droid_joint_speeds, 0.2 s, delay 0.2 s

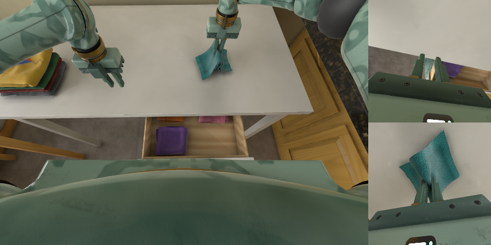R joints 102 10 -120 49 -92 83 -167, 635 -138 863, 0 -1 -100, 4 100 -1, 10. L joints 76 52 -70 118 118 -120 105, 437 231 907, 0 1 -100, 2 -100 -1, 24. Torso joints 283. Base. Head 0 69. Camera 145 0 1292, 36 0 -93, 0 -100 0

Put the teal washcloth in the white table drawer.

[0.37, 0.38, 0.00, 0.82, -0.07, 0.00, 0.34, 0.95, 0.00, -0.01, 0.00, 0.00, 0.00, 0.00, 0.01, 0.78, 0.000, 0.000, 0.000, 0.00, 0.00, 0.00]
